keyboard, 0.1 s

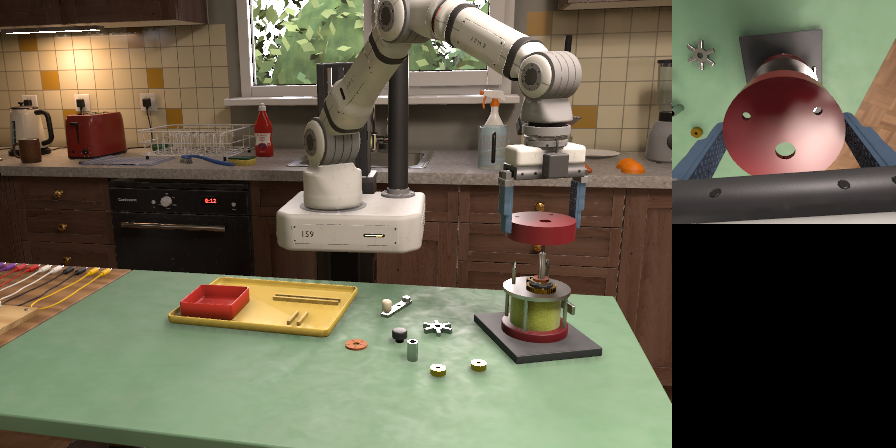R 314 243 962, 0 100 0, 98 0 17, 103. Base. Camera 438, -1 24 97, 100 2 0

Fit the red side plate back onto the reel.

> f7 x10
